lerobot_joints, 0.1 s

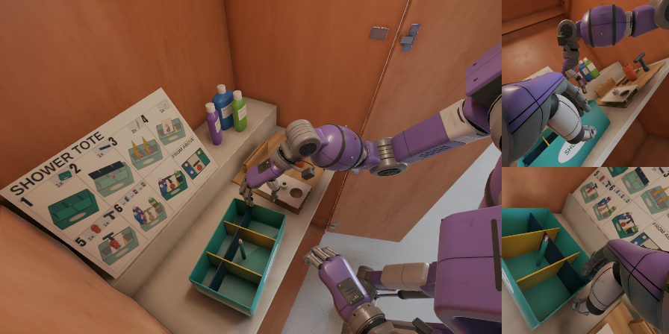R joints 43 10 -35 110 23 -84 11, 458 24 138, -3 7 -100, 82 57 1, 45, tips 15 17 124, 21 76 126, 4 77 125, -13 77 122. L joints -36 12 5 141 -104 31 110, 248 110 127, 48 -34 -81, -66 47 -59, 26, tips 15 -27 124, 21 -68 125, 4 -67 125, -13 -67 122. Torso joints 483. Base. Camera 257 346 697, 39 -55 -74, -86 -51 -7
{"right_j1.pos": 43.5, "right_j2.pos": 10.5, "right_j3.pos": -35.2, "right_j4.pos": 109.8, "right_j5.pos": 23.4, "right_j6.pos": -84.3, "right_j7.pos": 10.6, "right_grip.pos": 46, "right_thumb_x.pos": 14.6, "right_thumb_y.pos": 16.9, "right_thumb_z.pos": 124.4, "right_index_x.pos": 21.4, "right_index_y.pos": 76.3, "right_index_z.pos": 125.7, "right_middle_x.pos": 4.3, "right_middle_y.pos": 76.7, "right_middle_z.pos": 125.3, "right_ring_x.pos": -12.5, "right_ring_y.pos": 77.1, "right_ring_z.pos": 121.6, "left_j1.pos": -36.4, "left_j2.pos": 12.4, "left_j3.pos": 5.5, "left_j4.pos": 140.8, "left_j5.pos": -104.1, "left_j6.pos": 31.0, "left_j7.pos": 109.9, "left_grip.pos": 27, "left_thumb_x.pos": 15.0, "left_thumb_y.pos": -26.7, "left_thumb_z.pos": 124.3, "left_index_x.pos": 20.8, "left_index_y.pos": -67.7, "left_index_z.pos": 125.1, "left_middle_x.pos": 4.2, "left_middle_y.pos": -67.3, "left_middle_z.pos": 125.0, "left_ring_x.pos": -12.9, "left_ring_y.pos": -67.5, "left_ring_z.pos": 121.6, "t1.pos": 482.7, "forward.pos": 0.0, "left.pos": 0.0, "turn_left.pos": 0.0}

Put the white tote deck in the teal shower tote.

{"right_j1.pos": 35.8, "right_j2.pos": 12.0, "right_j3.pos": -28.2, "right_j4.pos": 116.1, "right_j5.pos": 9.9, "right_j6.pos": -88.8, "right_j7.pos": 20.5, "right_grip.pos": 46, "right_thumb_x.pos": 14.7, "right_thumb_y.pos": 16.9, "right_thumb_z.pos": 124.4, "right_index_x.pos": 21.4, "right_index_y.pos": 76.4, "right_index_z.pos": 125.7, "right_middle_x.pos": 4.3, "right_middle_y.pos": 76.7, "right_middle_z.pos": 125.2, "right_ring_x.pos": -12.5, "right_ring_y.pos": 77.1, "right_ring_z.pos": 121.5, "left_j1.pos": -36.4, "left_j2.pos": 12.4, "left_j3.pos": 5.5, "left_j4.pos": 140.8, "left_j5.pos": -104.1, "left_j6.pos": 31.0, "left_j7.pos": 109.9, "left_grip.pos": 27, "left_thumb_x.pos": 15.1, "left_thumb_y.pos": -26.4, "left_thumb_z.pos": 124.4, "left_index_x.pos": 20.8, "left_index_y.pos": -67.7, "left_index_z.pos": 125.1, "left_middle_x.pos": 4.2, "left_middle_y.pos": -67.6, "left_middle_z.pos": 125.0, "left_ring_x.pos": -12.9, "left_ring_y.pos": -67.5, "left_ring_z.pos": 121.6, "t1.pos": 482.7, "forward.pos": -0.1, "left.pos": -0.2, "turn_left.pos": 0.0}
